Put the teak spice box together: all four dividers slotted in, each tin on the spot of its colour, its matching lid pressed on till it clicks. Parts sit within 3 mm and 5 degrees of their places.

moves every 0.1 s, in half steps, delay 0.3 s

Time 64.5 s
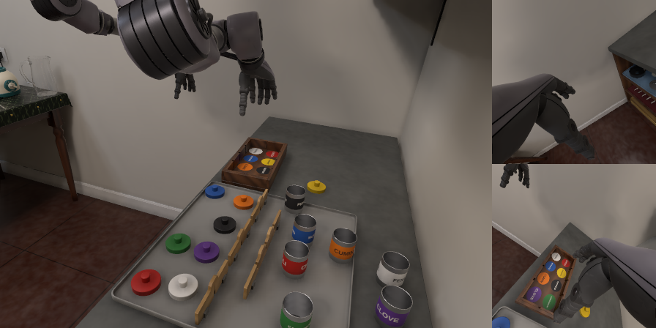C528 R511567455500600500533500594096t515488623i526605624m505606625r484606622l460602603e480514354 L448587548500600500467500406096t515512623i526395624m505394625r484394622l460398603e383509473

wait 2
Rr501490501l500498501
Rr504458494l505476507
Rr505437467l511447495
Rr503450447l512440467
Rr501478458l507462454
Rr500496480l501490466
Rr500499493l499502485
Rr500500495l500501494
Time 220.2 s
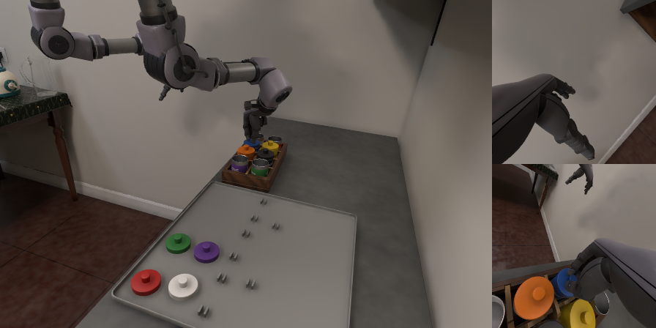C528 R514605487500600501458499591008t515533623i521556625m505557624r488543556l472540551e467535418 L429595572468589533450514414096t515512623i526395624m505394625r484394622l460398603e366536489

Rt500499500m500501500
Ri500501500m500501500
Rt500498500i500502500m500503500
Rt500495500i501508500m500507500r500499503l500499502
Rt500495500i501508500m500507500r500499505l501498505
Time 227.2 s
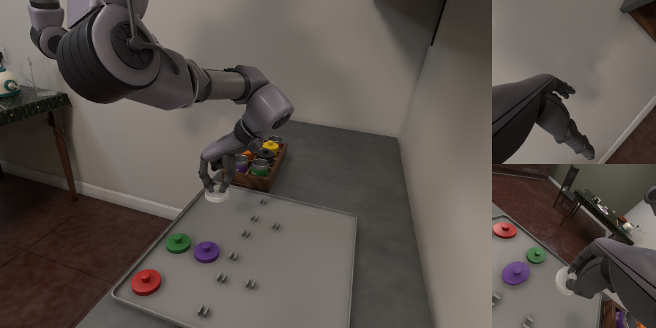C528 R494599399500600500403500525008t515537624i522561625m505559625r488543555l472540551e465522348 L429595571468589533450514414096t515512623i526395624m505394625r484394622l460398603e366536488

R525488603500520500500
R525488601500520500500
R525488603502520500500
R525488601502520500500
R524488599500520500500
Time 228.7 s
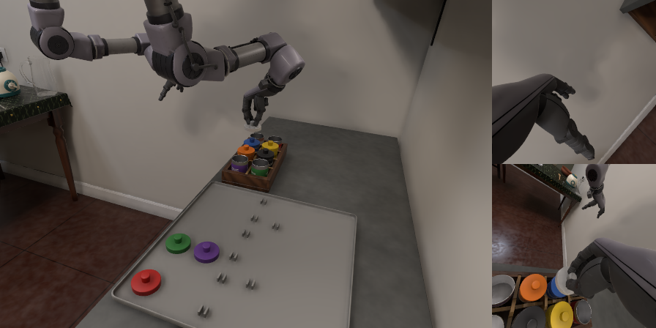C528 R515589487500600500434500575008t515537624i522561625m505559625r488543555l472540551e472533422 L429595571468589533450514414096t515512623i526395624m505394625r484394622l460398603e366536488

R504544518500504498500
R500530502
hold
hold
hold
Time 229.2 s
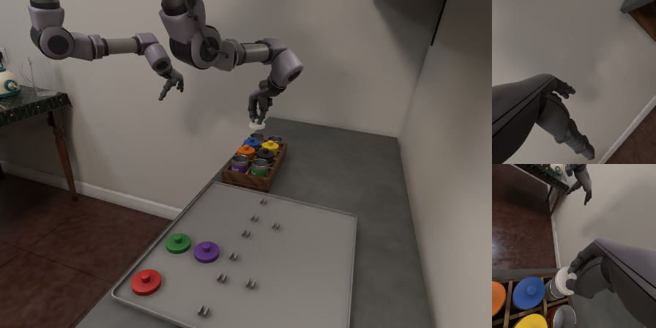C528 R519596503500600499443500582008t515537624i522561625m505559625r488543555l472540551e478527434 L429595571468589533450514414096t515512623i526395624m505394625r484394622l460398603e366536488

R503518497
R505534497
R504534499
R500524500
R498520498
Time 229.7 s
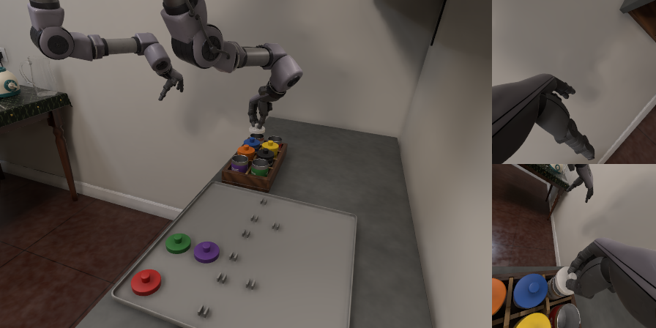C528 R519600502500600500443500582008t515537624i522561625m505559625r488543555l472540551e479526434 L429595571468589533450514414096t515512623i526395624m505394625r484394622l460398603e366536489

R499518496
R499516494
R496522491500500500500
R494522491t503526488i499487495
hold
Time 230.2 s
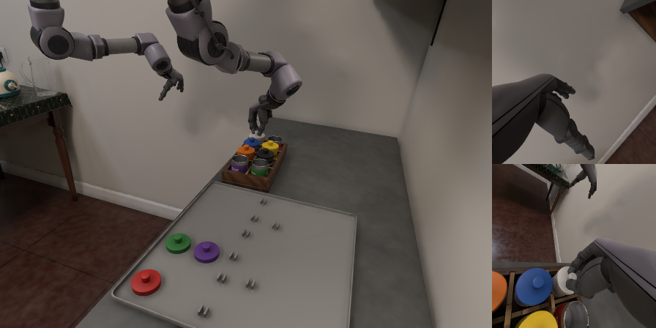C528 R520605502500600500443500582008t515537624i522561625m505559625r488543555l472540551e481525436 L429595571468589533450514414096t515512623i526395624m505394625r484394622l460398603e366536488

hold
R497510495500500500500
R498500498t502520492i499490497m500490496
R500498500t501507498i500497499m500496499
Rt500499500i500501500m500500499
Rm500501500
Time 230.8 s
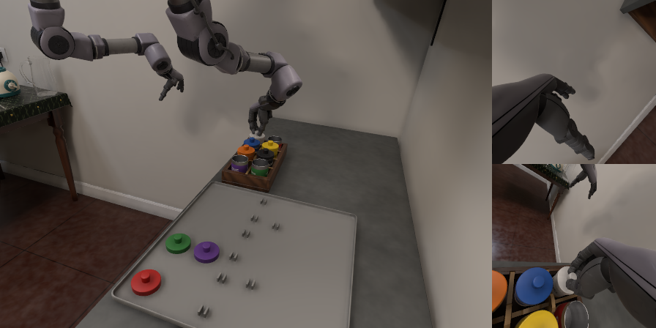C528 R520605502500600501443499582008t515537623i522561625m505559625r488543555l472540551e481525435 L429595571468589533450514414096t515512623i526395624m505394625r484394622l460398603e366536489

Ri500501500
R500500500t500500499m500501500
Rt500498500i500503500m500503500
Rt500493500i501506500m500506500r500499503l500499502
Rt500493501i501506500r500499505l501498505
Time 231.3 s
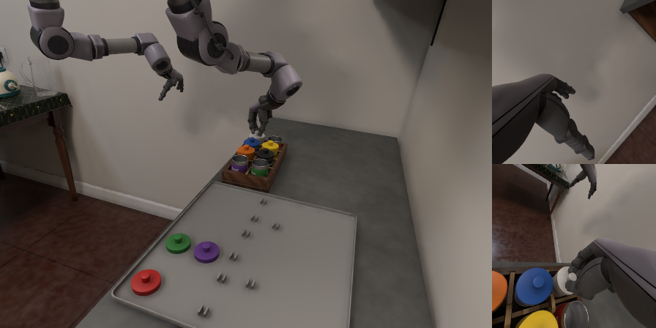C528 R520605502500600500443500582012t515535624i522563625m505561625r488543555l472540551e482525435 L429595571468589533450514414096t515512623i526395624m505394625r484394622l460398603e366536489

Ri500503500m500503500r500499505l501498506
Ri500499500r500499505l500498505
R500498500r500499505l500499504
R500492498i500498500r500498504
R497470495r500499503
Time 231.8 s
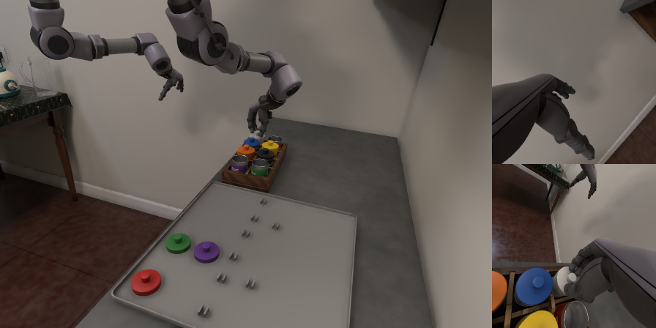C528 R520605502500600500443500582025t515528624i522569625m505567625r488542561l473538556e482525435 L429595571468589533450514414096t515512623i526395624m505394625r484394622l460398603e366536489

R493452485t500499500i500501500m500501500
R485454460500496500500
R475468436500494500500
R468492415500492502500
R464510406500492502500
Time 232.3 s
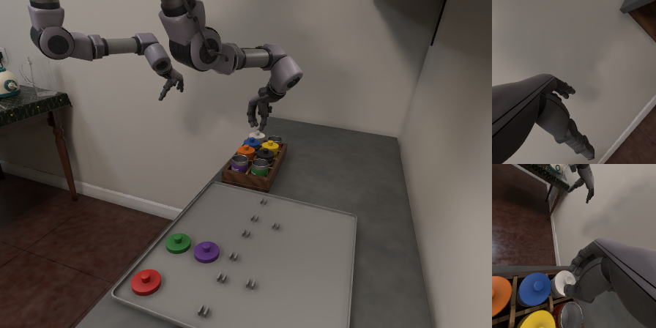C528 R519597500500600501442500582026t515527624i522567625m505567625r489540566l473537559e478528432 L429595571468589533450514414096t515512623i526395624m505394625r484394622l460398603e366536489

R461518400498492500500
R461518400498492500500
R461518402500492500500
R463518402500492502500
R463518402498492502500
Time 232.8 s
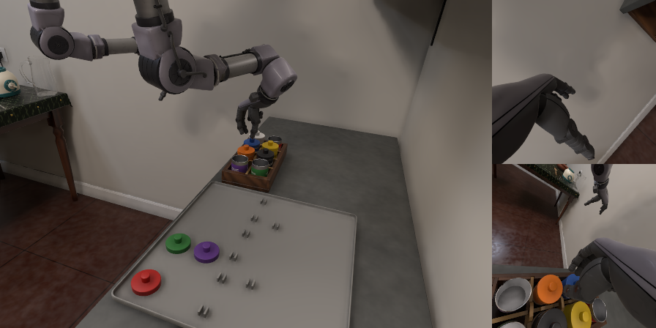C528 R509597475500600501437500578027t515526624i522568625m505568625r489540566l473537559e466536413 L429595571468589533450514414096t515512623i526395624m505394625r484394622l460398603e366536489

R463516402498492500500
R461516402500490500500
R462518404500492500500
R464518404500492500500
R463518402498492502500
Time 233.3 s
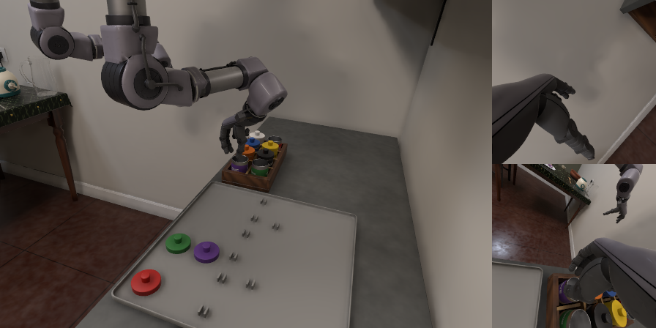C528 R499602448500600501431500572027t515526624i522568625m505568625r489540566l473537559e457537388 L429595571468589533450514414096t515512623i526395624m505394625r484394622l460398603e366536489

R463516402498492502500
R461516402500492500500
R462518404500492500500
R462516404500492500500
R464516406500492500500
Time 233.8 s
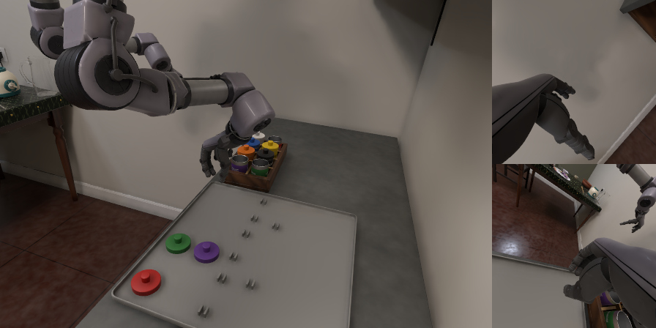C528 R490606424500600500426500567027t515526624i522568625m505568625r489540566l473537559e453530362 L429595571468589533450514414096t515512623i526395624m505394625r484394622l460398603e366536489

R463518400500492500500
R464516404500492500500
R465514407500492500500
R471512427500494500500
R480510447500496500500
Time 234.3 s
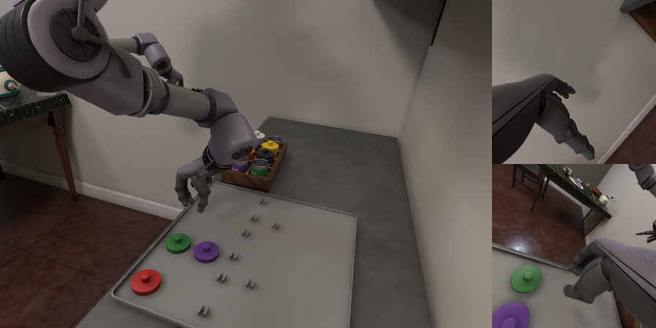C528 R479611395500600500421500561027t515526624i522568625m505568625r489540566l473537559e452517341 L429595571468589533450514414096t515512623i526395624m505394625r484394622l460398603e366536489

R490504474
hold
hold
hold
R500512502
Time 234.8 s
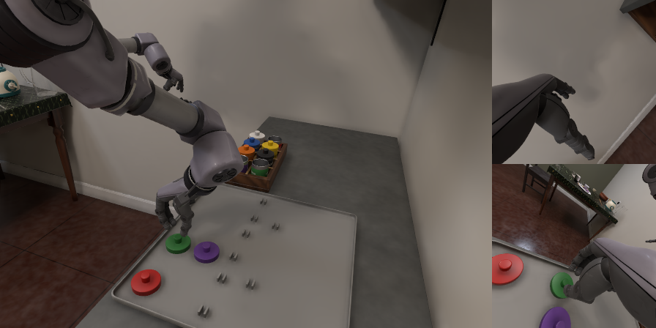C528 R473613380500600500418500558027t515526624i522568625m505568625r489540566l473537559e452507331 L429595571468589533450514414096t515512623i526395624m505394625r484394622l460398603e366536489

R500524502t500502500i500499500m500498500
R500528502t500506500i500496500m500495500
R500526500m500495500
R500520498t500505500i500496500m500495500
R500516500t500505500i500496500m500495500
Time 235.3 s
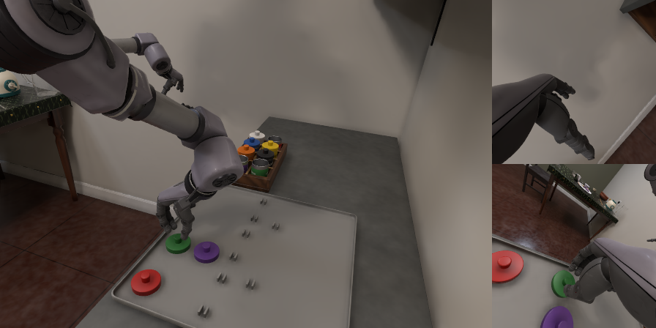C528 R473617380500600500418500558025t515527624i522567625m505567625r489540566l473537559e452510333 L429595571468589533450514414096t515512623i526395624m505394625r484394622l460398603e366536488

Rt500504500i500496500m500495500
Rt500504500i500496500m500499500
Rt500501499i500500499m500498499
Rt501512496i500496498m500494497r500500499l500500499
Rt502522492i499491497m500489495r500500497l500500498
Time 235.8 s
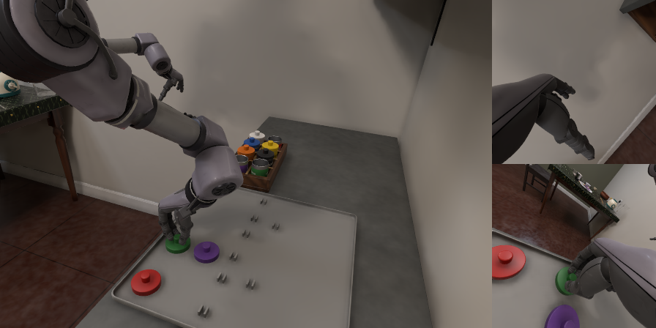C528 R473620380500600500418500558013t515533625i522562625m505561626r489540566l473537559e451513337 L429595571468589533450514414096t515512623i526395624m505394625r484394622l460398603e366536488

Rt503528488i499487496m500486493l500500497
R500498500r500500497
R503472503m500485493r500500497l500500498
R508444510t502525489i499487495l500500498
R521434530r500500497l500500498
R535438556
